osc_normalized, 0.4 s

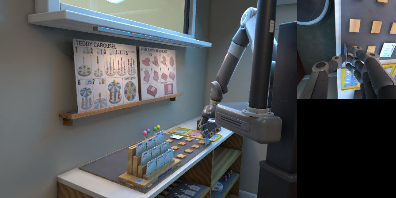R 577 -70 75, 13 10 -99, 77 62 16, 0, tips 0 -14 176, 30 8 179, 0 8 179, -30 8 178. Base. Camera -671 697 478, 94 -30 -14, -30 -95 3

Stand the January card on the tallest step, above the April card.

[0.001, 0.004, 0.102, -0.010, 0.009, 0.000, 1.00, 0.000, 0.025, -0.025, 0.000, -0.026, -0.017, 0.000, -0.021, -0.016, 0.000, -0.008, -0.010, 0.000, 0.000, 0.000]
